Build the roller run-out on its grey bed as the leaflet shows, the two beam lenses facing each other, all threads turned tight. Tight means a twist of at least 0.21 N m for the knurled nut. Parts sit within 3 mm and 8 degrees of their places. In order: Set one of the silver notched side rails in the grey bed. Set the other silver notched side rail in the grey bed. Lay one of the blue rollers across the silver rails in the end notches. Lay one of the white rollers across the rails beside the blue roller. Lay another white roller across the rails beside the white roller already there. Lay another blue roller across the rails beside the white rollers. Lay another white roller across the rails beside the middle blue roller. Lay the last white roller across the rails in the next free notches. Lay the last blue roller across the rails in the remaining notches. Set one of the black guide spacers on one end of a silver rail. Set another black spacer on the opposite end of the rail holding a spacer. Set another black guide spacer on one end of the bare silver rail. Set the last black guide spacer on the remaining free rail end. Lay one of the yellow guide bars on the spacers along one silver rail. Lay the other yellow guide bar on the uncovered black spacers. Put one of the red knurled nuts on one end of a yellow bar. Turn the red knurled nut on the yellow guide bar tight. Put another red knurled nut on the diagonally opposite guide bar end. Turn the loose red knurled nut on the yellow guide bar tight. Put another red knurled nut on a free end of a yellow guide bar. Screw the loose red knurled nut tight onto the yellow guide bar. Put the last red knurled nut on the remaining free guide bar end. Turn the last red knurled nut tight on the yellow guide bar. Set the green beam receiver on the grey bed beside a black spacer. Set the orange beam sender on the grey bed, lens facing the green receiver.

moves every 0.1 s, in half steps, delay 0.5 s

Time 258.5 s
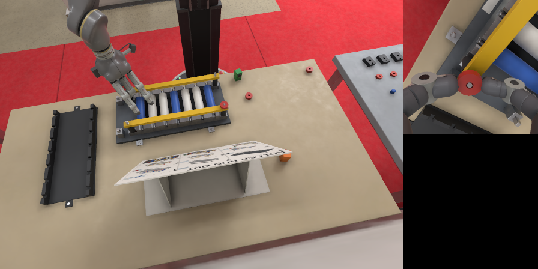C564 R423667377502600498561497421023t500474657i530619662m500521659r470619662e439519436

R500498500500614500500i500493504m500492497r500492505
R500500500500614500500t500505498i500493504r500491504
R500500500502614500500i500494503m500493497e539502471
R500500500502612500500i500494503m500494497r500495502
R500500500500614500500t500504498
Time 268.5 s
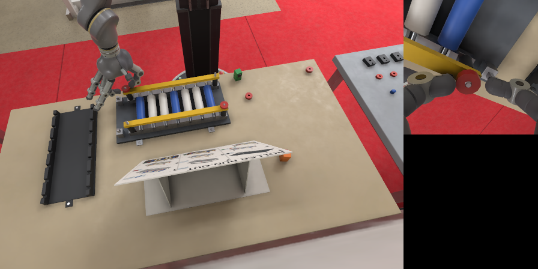C564 R423666377492599493428489431034t500470658i530622659m500527660r470623658e456514428

R500500500500402500500r500501500
R500500500500404500500e445532536
R502502500504402502500
R500504500508400508500i500505496
R502504500506428508500
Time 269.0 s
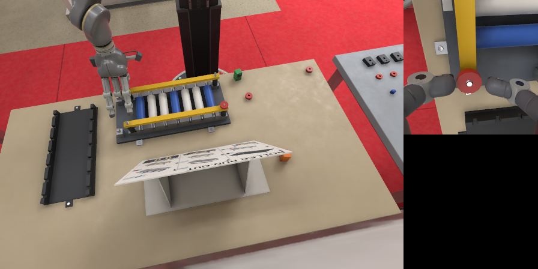C564 R423666377503599490529490405034t500470658i530622660m500527660r470624657e436519442

R502502498502470504500i500503497
hold
Ri500499501
Rt500502500m500498500
R502500500502504502500t500510500m500490500
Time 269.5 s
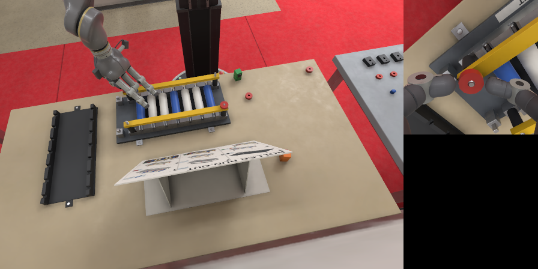C564 R423666377505600498590495457034t500470658i530624658m500527660r470625657e428525446

R502502502502508502500t500503499i500499501m500496499r500499501
R500502500500510502500t500499500i500500499m500499500r500499500
R500502500500510500500t500502498i500499501m500494497r500498501
R500500500500538500500t500508496i500494505m500485493r500494505
R500500500500578500500t500514493i500493506m500477488r500494505
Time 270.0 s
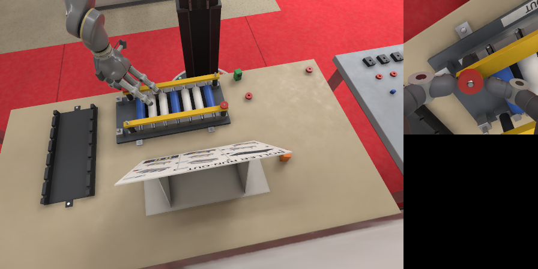C564 R423667377504600498593496463031t500471658i530625657m500526660r470625657e428525445

R498500500500598500500i500492506r500492506
R498498500500604500500t500514494i500492506m500478489r500492506e529484481
R498498500500606500500i500492506r500492505
R498498500500606500500i500492505r500492505
R498498500500608500500t500514493i500492505m500478488r500492505
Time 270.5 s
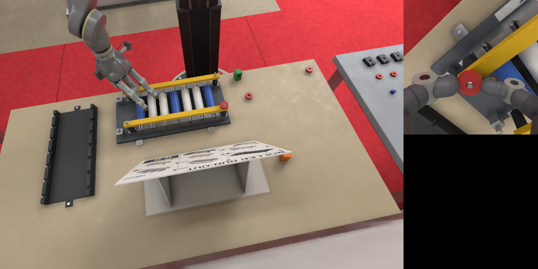C564 R423667377502600498580497441022t500475657i530621660m500521659r470621660e430524443

R498500500500610500500i500492505r500492505
R498500500500610500500i500492505r500493504
R500498500500608500500t500513493i500492504r500492504e537492473
R500500500500608500500r500493504
R500500500500610500500
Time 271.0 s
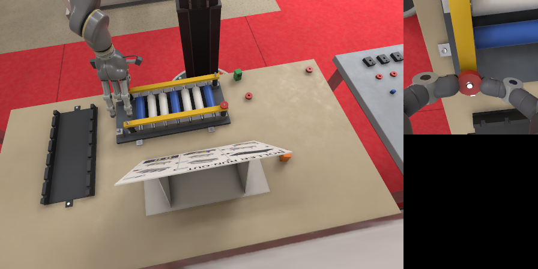C564 R423667377500600497492497400021t500475657i530609669m500520659r470609668e439519437

R500498500500610500500i500496501m500479489r500496502
R500498500502608500500e535502473
R500500500502610500500
R500500500500610500500
R500498500500610500500
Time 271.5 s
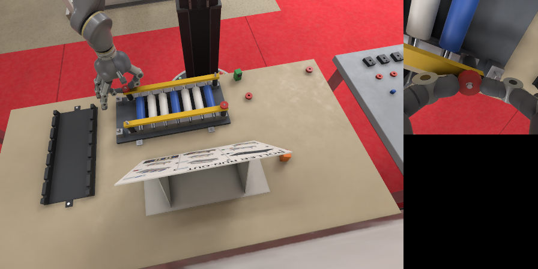C564 R423667377498600499409497458021t500475657i530598675m500520659r470598675e450517429

R500500500500610500500
R500500500500610500500e533508475
R500500500502612500500
R504500502502612500500
R512500502500612500500e537510477
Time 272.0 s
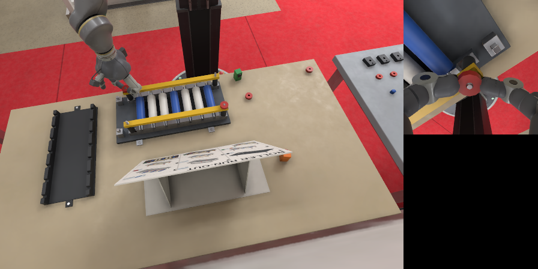C564 R423667378498600501419498558022t500475657i530594676m500520660r470595676e460517421

R514502501500610500500e533512477
R506502500500610500500e535516475
R508502496500586498500t500512495m500479488
R514500491500540500500t500510496m500480489
R514500489502510500500t500510495m500481489
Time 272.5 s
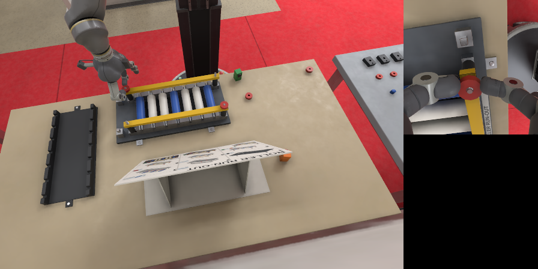C564 R422667378500600503511497599021t500476657i530594676m500520660r470595676e470520414

R502500498500500500500t500509495m500482490
hold
R504500494t500511495m500481490
hold
hold
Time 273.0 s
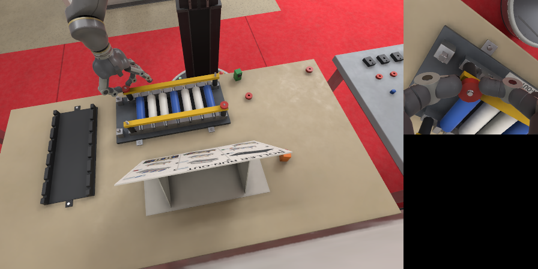C564 R422667379501600501573498568018t500478657i530594676m500519659r470595676e476522410

R504500494t500509496m500482491
R504498494502496500500t500504498m500491496
R506498492t500499500m500500501
R506498492500496500500t500498500m500502500
R506498494500488500500t500496500m500502500
R508498494506454496500t500495499m500503499
R510496492510416494500t500492500i500510495m500507499r500510495
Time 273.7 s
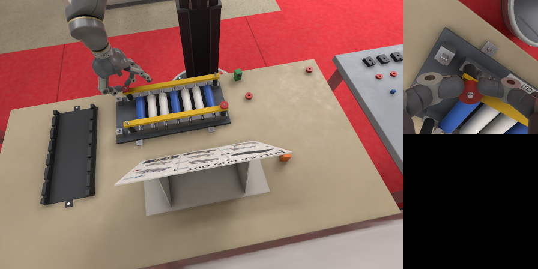C564 R421667380501600501573498568013t500480656i530594676m500517659r470595676e475522410

R510496494512398494500t500492501i500516492m500508500r500517491
R506498500510398496500t500493501i500522488r500517490
R504500500506402498500t500496502i500516490m500502501r500516489e483492513
R502500500502404500500t500499501i500513490r500513490
R502500500500404500500t500502500i500505495r500510493
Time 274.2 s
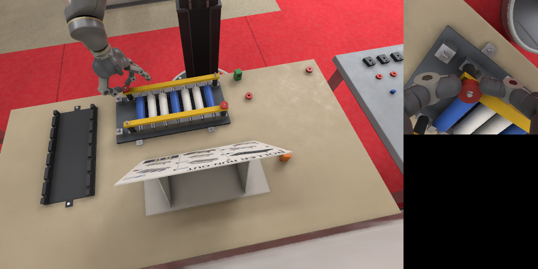C564 R421666379502600503562497578021t500476657i530594676m500521660r470595676e475522410

R500500500500404498500i500504497r500506495
R500502500496404494500r500503497
R498502498490410490500
R498502502492446492500i500505496r500503497e453490534
R500500500i500505496r500503497
